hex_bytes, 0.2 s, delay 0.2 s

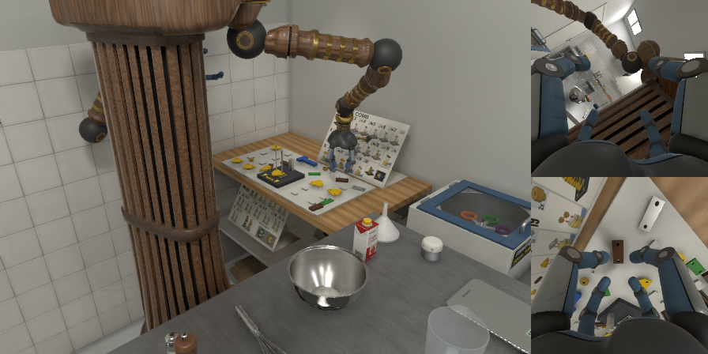R 324 769 1673, -1 100 0, -86 -1 -51, 58, tips 0 -38 179, 38 0 179, 0 39 179, -39 0 179. L -257 327 1669, 66 -30 -69, 4 -90 43, 138, tips 0 79 179, 78 0 179, 0 -79 179, -78 0 179. Base. Camera 1714, -1 44 90, 100 2 0

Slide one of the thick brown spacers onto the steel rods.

8027FA845800800800B438008008008008008008008008008008008008008008008008008004B0800800800800800800800800800800800800800800800
